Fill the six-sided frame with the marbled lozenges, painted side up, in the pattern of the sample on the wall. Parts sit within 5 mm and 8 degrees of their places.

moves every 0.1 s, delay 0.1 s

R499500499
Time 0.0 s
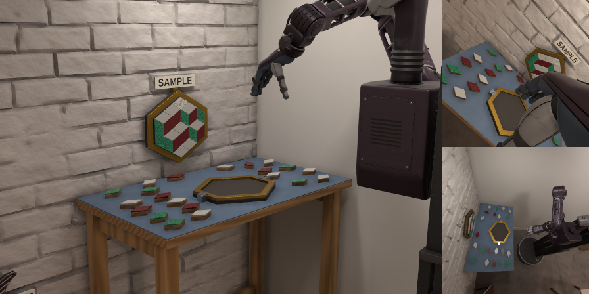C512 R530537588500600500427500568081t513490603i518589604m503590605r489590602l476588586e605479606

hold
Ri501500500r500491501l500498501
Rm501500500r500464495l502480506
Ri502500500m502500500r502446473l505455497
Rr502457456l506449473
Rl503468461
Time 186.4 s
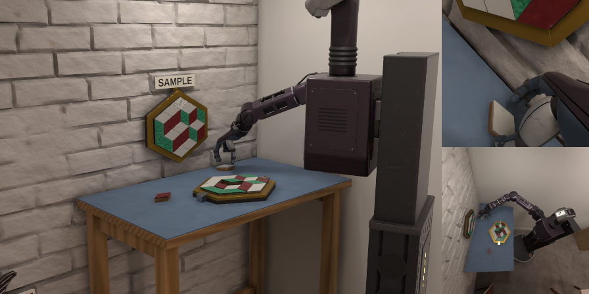C512 R503612722500600500423500563048t513509604i520570605m505569606r492534555l482533550e580543685

R500514499t500505500i500495500
R500505499t500504500i500496500m500495500
Rt500504500i500496500
Rt500504500i500496500m500496500
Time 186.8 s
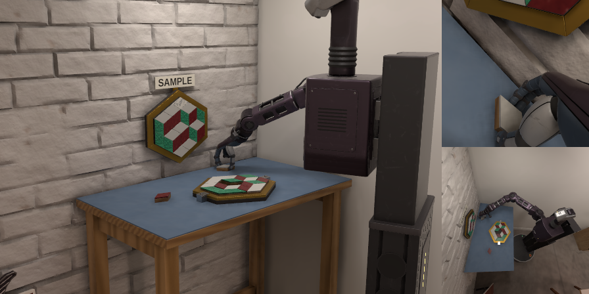C512 R503617723500600500423499563035t513515604i520563605m505562605r492534555l482533550e579545685

Rt500499500i500496500m500501500
R500497499500499500500t499500500i500501500m500499500
R500489499500498499500t500505499i500500501m500498499r500500499l500500499
R500478497500497498500t501508499i500499500m500497499r500500497l500500498
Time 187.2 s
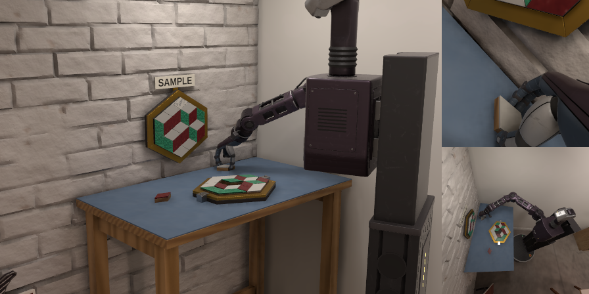C512 R503616723500600500422500563035t512514604i520561605m505561605r492534555l482533550e579545685

R501471487499495497500t501507499m500497499
R502471474498494497500i500497499m500496499l501500498
R503480461498493497500r500500498l501500498e513488500
R504492452498493496500r500500498
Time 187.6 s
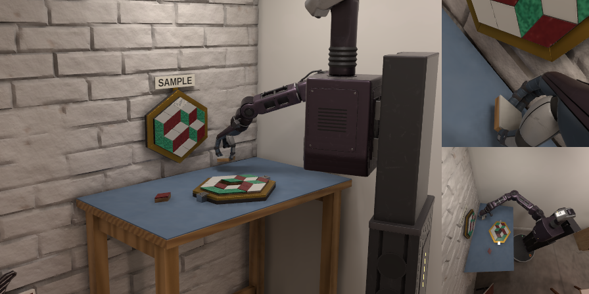C512 R504606716503600499418503557032t513516604i520561605m505561605r492534553l482533548e583541685

R504498446497493496500t500505500l500500498
R504500445497493496500
R504500447498493496500r500501499l500501499
R504500446498492496500
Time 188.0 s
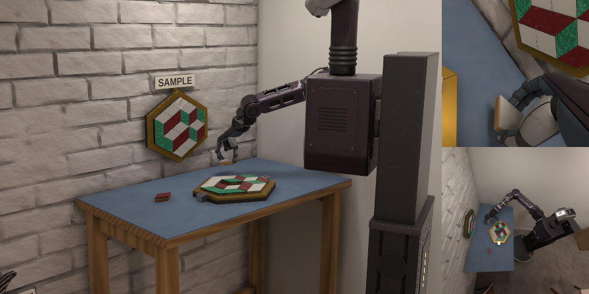C512 R506605695509600497413510548032t513516605i520561605m505561605r492534551l482533546e587539685

R504500446497493496500e496497500
R504500447497493496500e492496500
R503500447498493495500e487496500
R503500448498493496500e483498499
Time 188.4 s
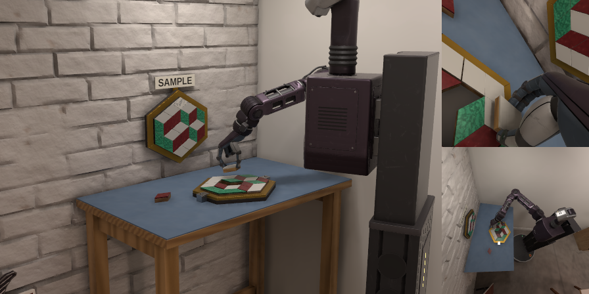C512 R508605673515599495409516539032t513516605i520561605m505561605r492535550l482534545e585538685

R503503456497493496500e484499499
R502506466497493496500t499506499r499501499e484499499
R501505481
R501502493499498499500
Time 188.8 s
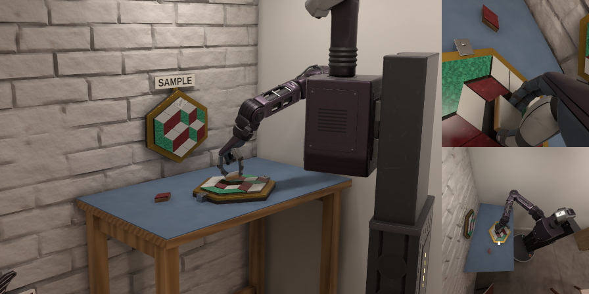C512 R509606656521598494407522529032t512516605i520561605m505561605r492535550l482534545e578538685

hold
hold
hold
R497500502505500498500
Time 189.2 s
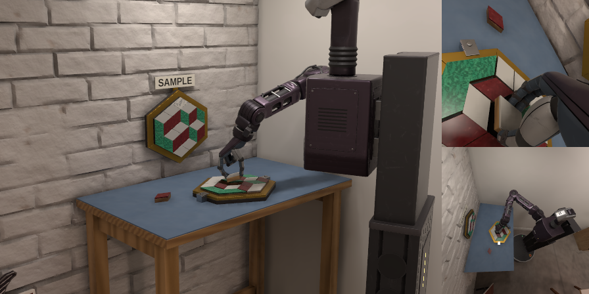C512 R509607656522597493407523528032t512516605i520561605m505561605r491535550l482534545e578538684

R494500505509500496500
R493501506510500495500
R494501505510500495500
R497504503507500497500
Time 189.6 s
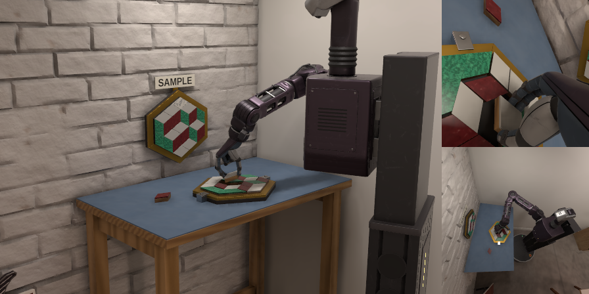C512 R507607659527596504408524531032t512516605i520561605m505561605r491535550l482534545e572537684

R498506500
R499505496
R498501492
Rt501506499
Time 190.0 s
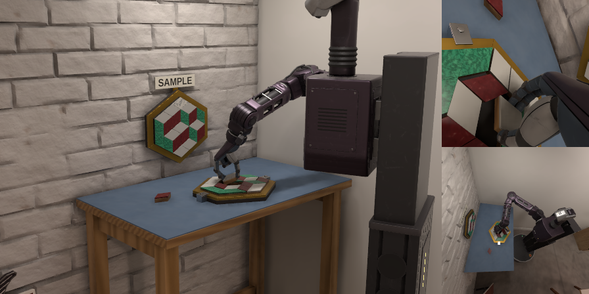C512 R506609659529595508408525532032t512516605i520561605m505561605r491535550l482534545e569537683

R499499496
R501497500
R502494501499500500500
R504495500495500502500
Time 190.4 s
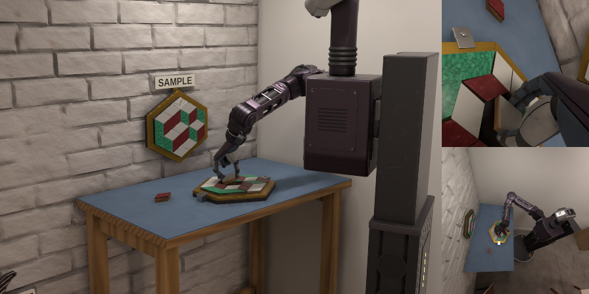C512 R506608658529595508408525532032t513516605i520561605m505561605r491535550l482534545e568537683

R505498497491500503500
R507500496489500503500
R506501496490501503500
R504500497493501502500
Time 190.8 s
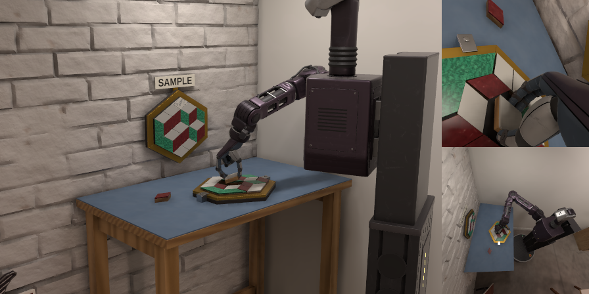C512 R508608657525597496408525529032t513516605i520561605m505561605r491535550l482534545e574538684

R502500498497500501500
hold
hold
hold
R500508499
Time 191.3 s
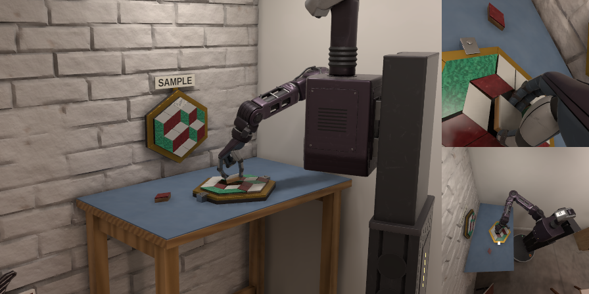C512 R509608656523597492407525528032t513516605i520561605m505561605r491535550l482534545e577539684

R500516499500499500500
R500515499
R501508498
R500503499
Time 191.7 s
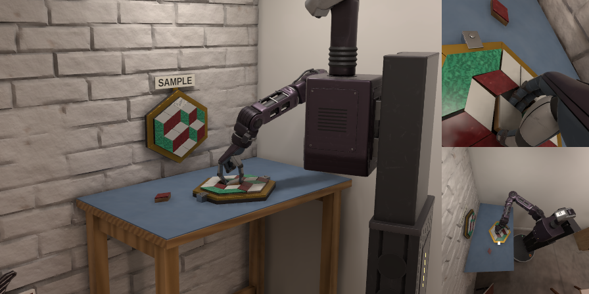C512 R509613656524597492407525527032t513516605i520561605m505561605r491535550l482534545e576541684

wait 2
Rt500505499i500499500m500498500
Rt500502500m500499500
Rt500499500i500501500m500501500
Rt500497500i500503500m500503500
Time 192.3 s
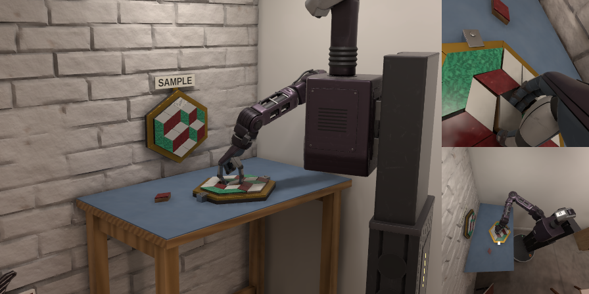C512 R509613656524597492407525527033t513515604i520561605m505561605r491535550l482534545e576541684

R501501499t500495500i500506500m500505500
Rt500493500i500507500m500508500r500500502l500500501
Rt500493500r500500503
Rt500495500l500500501e498496499
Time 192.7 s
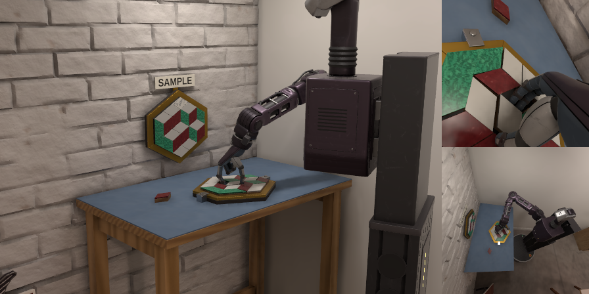C512 R509613656524597492407525527043t513511605i520566605m505566605r491535550l482534545e576541684

Rt500499500l500500501
Rt500501500i500501500r500500502l500500501
Rt500502500l500500501
R505499498l500500501
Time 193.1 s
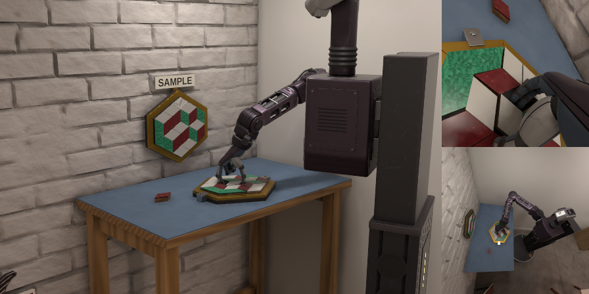C512 R509614656524597492407525527049t513507604i520569605m505569605r491535553l482534547e576540684

R509499496l500500501
R509499497t500501500r500499501l500500501
R505500499
R500499500
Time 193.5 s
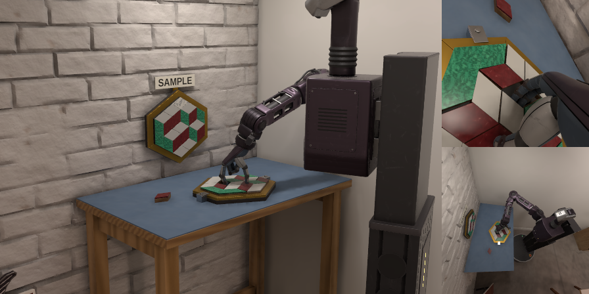C512 R512613656523597492407525527048t513509605i520569605m505570605r491535554l481534548e578540685

R496496500r500499501
R496483500501499501500
R496473498501498502500
R489479494501497503500
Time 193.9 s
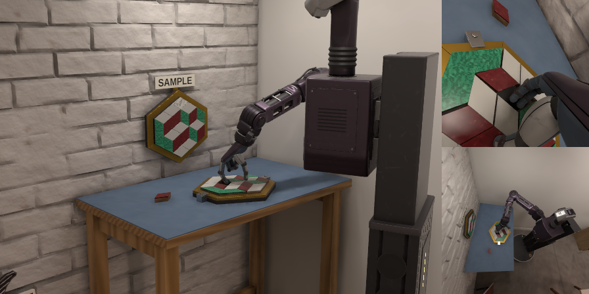C512 R511609656523597493407524526048t513509605i520569605m505570605r491534555l481534549e578539685

R477490490501497504500
R463499485501497505500
R453500482501496506500
R449500480502496506500e454499489
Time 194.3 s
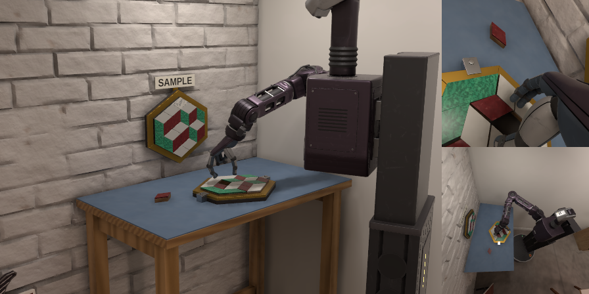C512 R500605652517598495404518522048t513509605i520569605m505570605r491534555l481534549e572537684

R449499479502497506500e453499485
R450499479501497505500e456501483
R450500479501496505500e459503481
R449500480502496506500
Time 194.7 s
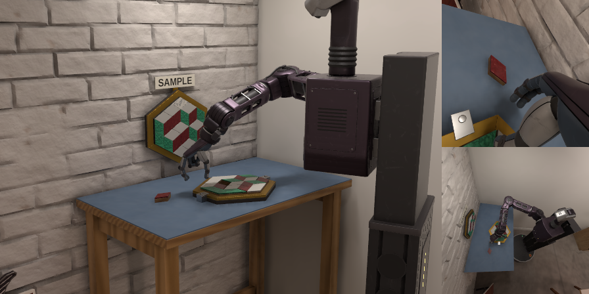C512 R478605644510599497402511518048t513509605i520569605m505570605r491534555l481534549e552537678

R450501480502496507500
R459513483501497506500
R469523487501497506500
R483519493
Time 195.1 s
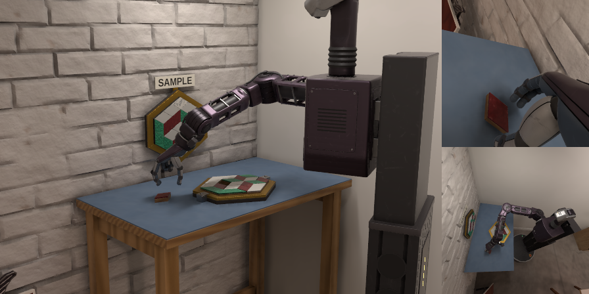C512 R459609636503600499401503512048t513509605i520569605m505570605r491534555l481534549e537541669

R495508497501499502500
hold
hold
hold
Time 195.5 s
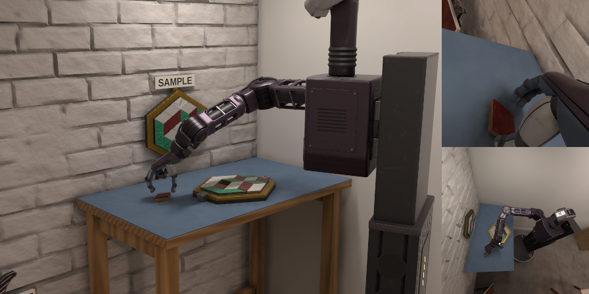C512 R456612635500600500401500511048t513509605i520569605m505570605r491534555l481534549e534545666

hold
R499508499t500505500i500495500m500495500l501499502
R499515499
R499513499t500505500i500495500l501499501
Rt500504500i500495500m500496500
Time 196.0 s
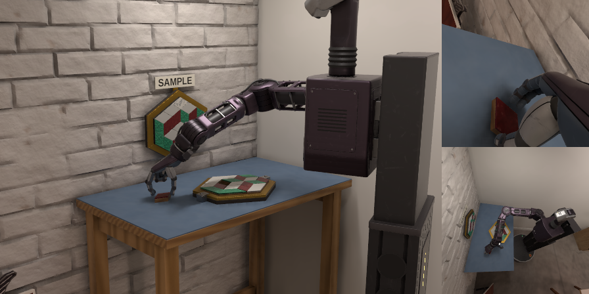C512 R456616635500600500401500511041t513512605i520566605m505566605r491534556l482533550e533547666

Rt500504500i500496500m500496500
Rt500504500i500496500m500496500
Rt500501500i500496500m500496500
R500498499i499500500m500501500
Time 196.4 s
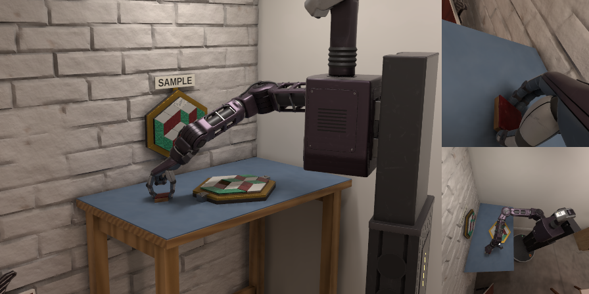C512 R456617635500600500401500511034t513515605i520561605m505562605r491533556l482533550e533548665

R500489499500497500500t500506499i499499500m500499500r500500499l500500499e500490501
R502478500500493500500t500508499r500500497l500500498e506482506
R510471504500487501500i500497500m500497500
R521471508500483500500i500496499m500496499l501500498
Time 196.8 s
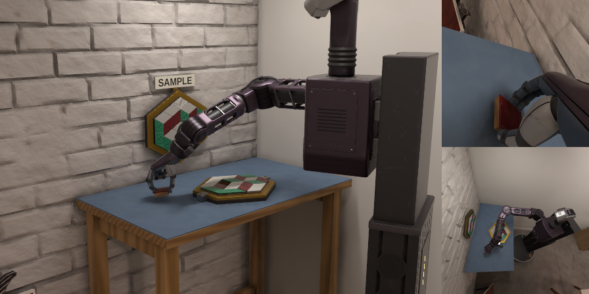C512 R456611636500600500400500504033t513517604i520562605m505562605r491533554l482533549e534545666

R532480515500482500500i500495499r500500498l501500498
R540492518500482500500r500500498e538487523
R543499520500482500500i500497500l500500498e542491522
R544500520500481499500
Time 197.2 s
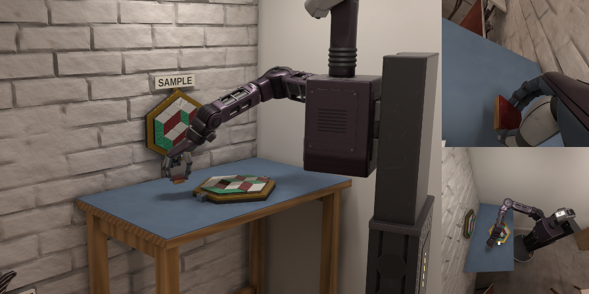C512 R470605642499600500402499479032t512517605i520561605m506561605r492533552l483533546e546538675

R544500520500481499500
R544500521500481499500t501506499r500501499l500501499
R544500521500482499500
R543501520500481499500
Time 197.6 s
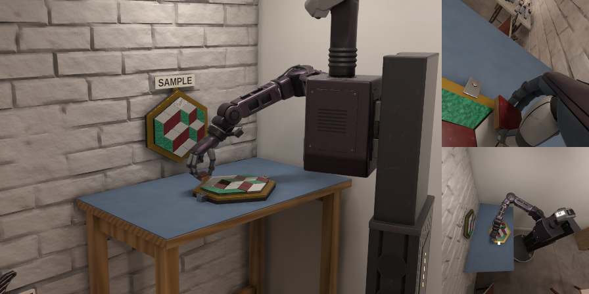C512 R488605651499600500411500454032t513517605i520561606m506561605r492534550l482534545e564537682

R537506516500481499500
R528510512500483500500
R515508506500489500500
hold
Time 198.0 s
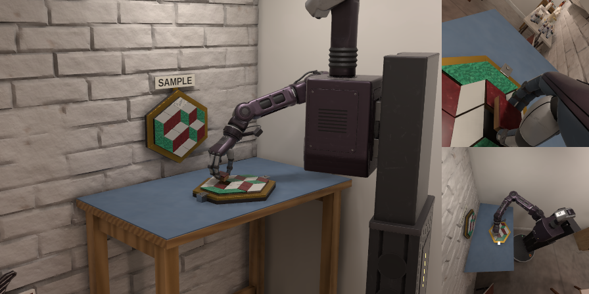C512 R502607658499600500425499434032t513517605i520561606m506561605r492534550l482534545e579542685

R501500499500499499500
hold
hold
R500506499
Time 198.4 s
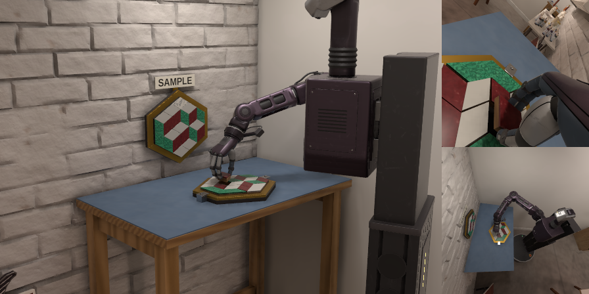C512 R502608658500600500427500432032t513517605i520561606m506561605r492534550l482534545e579543685

R500511499
R501511499
R501506499
R500503499
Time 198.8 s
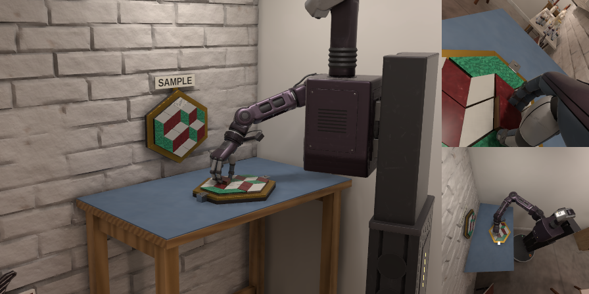C512 R502611658500600500427500432032t513517605i520561606m506561605r492534550l482534545e579544685

R500501499
hold
hold
Rt500503500i500498500m500498500
Rt499500500i500499500m500499500
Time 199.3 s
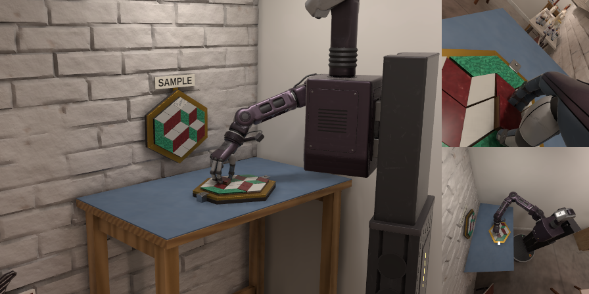C512 R502611658500600500427500432032t513516605i520561606m506561605r492534550l482534545e579544685

Rt500498500i500502500m500502500
Rt500496500i500505500m500505500
Rt500492500i500510500m500509500r500500501l500500501
Rt500492500i500510500r500500503l500500502
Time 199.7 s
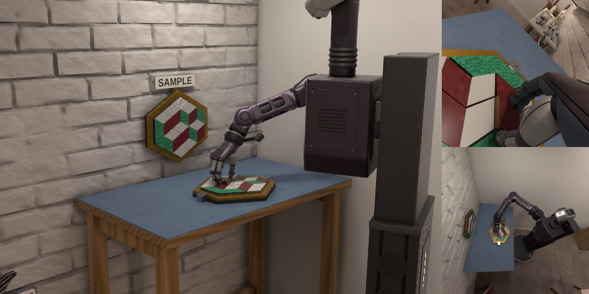C512 R502611658500600500427500432037t513514605i520563606m506564605r492534550l482534545e579544685

Rt500492500i500509500m500506500l500500503
Rm500504500r500501503
R500494499i499503499r500500502
R500482499i499500499m499502500r500500502l500500501e504491501
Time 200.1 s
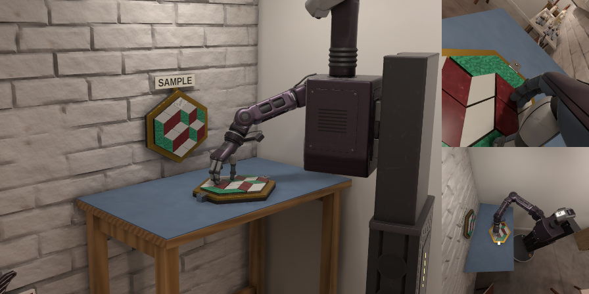C512 R502611658500600500427500432053t513506605i520573606m506571605r492534554l482534548e579544685

R501474502t500502500i500497500m500499500e506487499
R503474506t500503500i500496500m500498500l500500501
R505473513t500503500
R507467519
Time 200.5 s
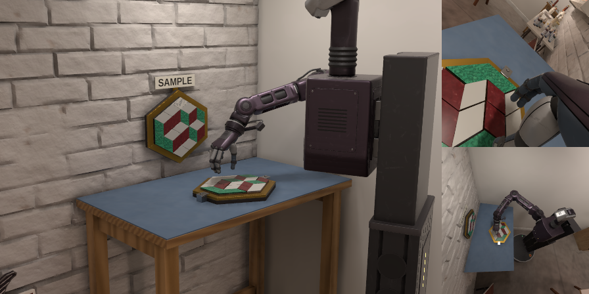C512 R503602660500600500427500432051t513507605i520570605m505571605r492534555l482534549e581540685

R509462522l501499501
R509461523
R508465520
R506471516
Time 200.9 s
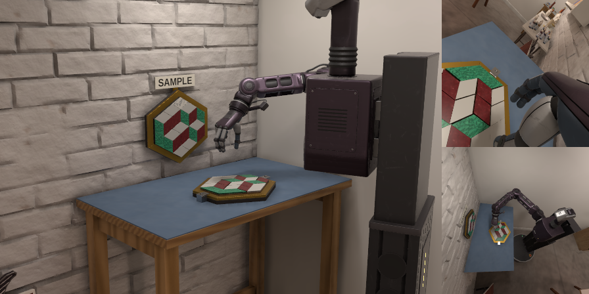C512 R506587670500600500427500432049t513508605i519570605m505570605r492534555l482533550e587537685

R504481510
R502491504
hold
hold
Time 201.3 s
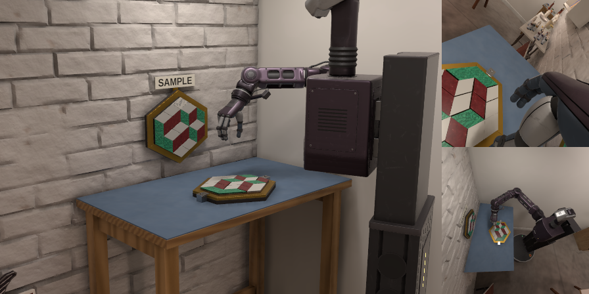C512 R508580674500600500427500432049t513509605i519570605m505570605r492534555l482533550e589536684

hold
hold
hold
hold
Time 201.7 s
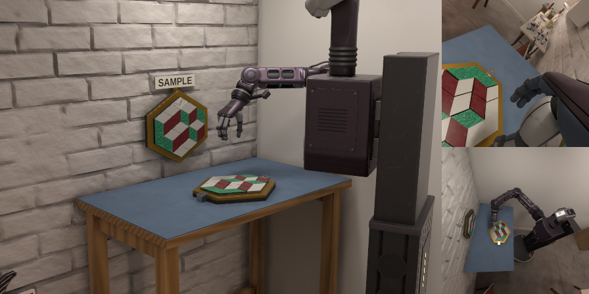C512 R508580674500600500427500432049t513509605i519570605m505570605r492534555l482533550e589536684

hold
hold
hold
hold
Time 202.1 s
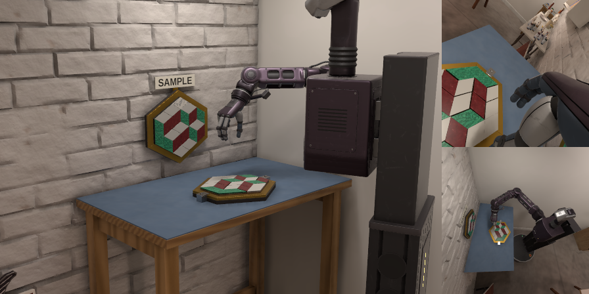C512 R508580674500600500427500432049t513509605i519570605m505570605r492534555l482533550e589536684

done
